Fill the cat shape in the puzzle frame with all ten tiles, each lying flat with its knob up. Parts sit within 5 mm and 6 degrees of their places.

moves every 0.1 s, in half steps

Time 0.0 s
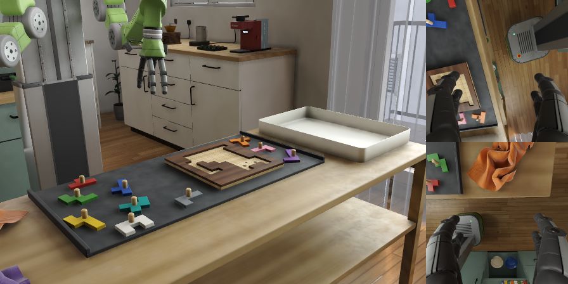C519 R335569493511599489424502435126t518426647i518574647m482574647r482426647e342536570 L451569587492599491457505590126t518574647i518426647m482426647r482574647e419534654

R500498503 L500500503
B503503503
B512510509
B523520519
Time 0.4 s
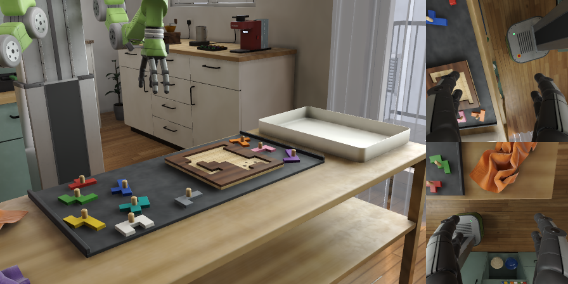C519 R339569492512599490425502434126t518426647i518574647m482574647r482426647e345536569 L454568588493599491456505590126t518574647i518426647m482426647r482574647e421534654

B534530528
B541538534
B546542537
B546542537
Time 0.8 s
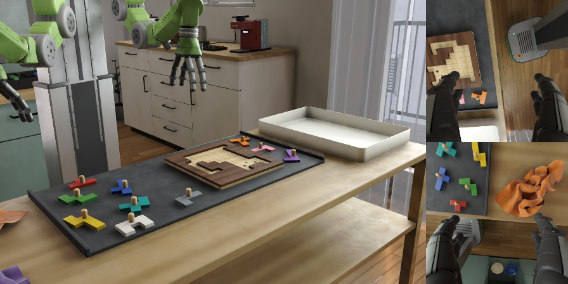C519 R379569489512599491431502427126t518426647i518574647m482574647r482426647e372536567 L484569595493599491447504585126t518574647i518426647m482426647r482574647e440534658

B542539535
B535533530
B525523522
B514512512
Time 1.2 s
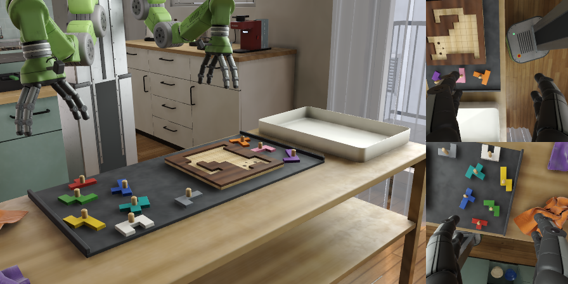C519 R407569490512599492437501422126t518426647i518574647m482574647r482426647e398536566 L504569603493599490441504581126t518574647i518426647m482426647r482574647e458534663

hold
hold
hold
hold
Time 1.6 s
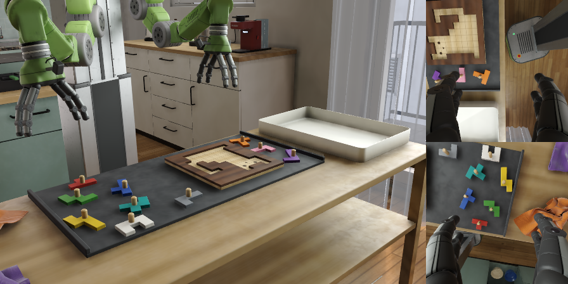C519 R407569489513599492437502422126t518426647i518574647m482574647r482426647e400536566 L503569603494599490441505580126t518574647i518426647m482426647r482574647e459534664

hold
hold
hold
hold
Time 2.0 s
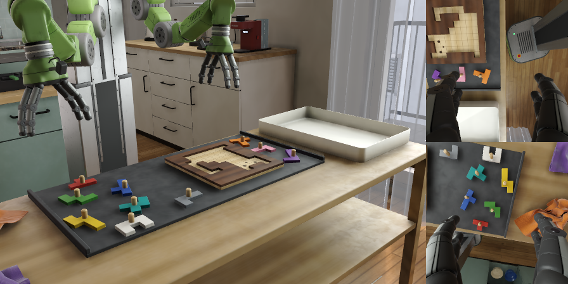C519 R409569489513599492437502422126t518426647i518574647m482574647r482426647e400536566 L505569604494599490441504580126t518574647i518426647m482426647r482574647e460534663

hold
hold
R501498502500498500500t500503500i500497500m500497500r500502500 L500500500
R506498503499494498500t500508500i500492500m500492500r500508500 L505500497
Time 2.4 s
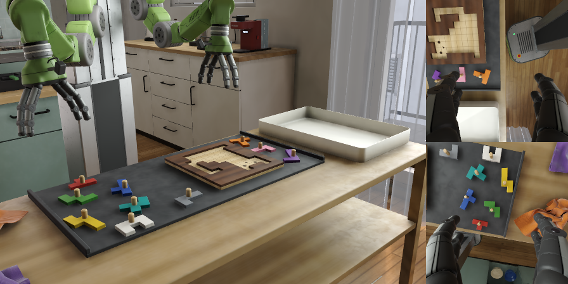C519 R408569489513599492438502421126t518428647i518572647m482572647r482428647e400536566 L504569603494599490441504580126t518574647i518426647m482426647r482574647e460534663

R511498507499492498500t500512500i500488500m500488500r500512500 L510500494
R512500509498488497500t500510500i500489500m500489500r500511500 L514498492
R515502510496486498500t500508500i500489500m500489500r500511500 L517498490500498500500
R516506512496482498500t500506500i500489500m500489500r500511500 L522498487
